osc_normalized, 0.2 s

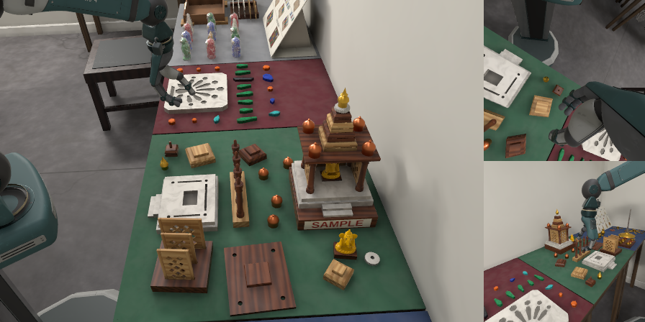R 554 40 206, 48 -43 -77, -50 59 -64, 41, tips 15 19 125, 24 75 125, 6 75 125. Base. Camera 180 -801 766, 41 63 -66, 82 -57 -4

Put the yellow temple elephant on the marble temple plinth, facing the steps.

[0.000, -0.002, 0.000, 0.000, 0.000, 0.000, 0.14, 0.000, 0.000, 0.000, 0.000, 0.000, 0.000, 0.000, 0.000, 0.000, 0.334, -0.008, -0.081]
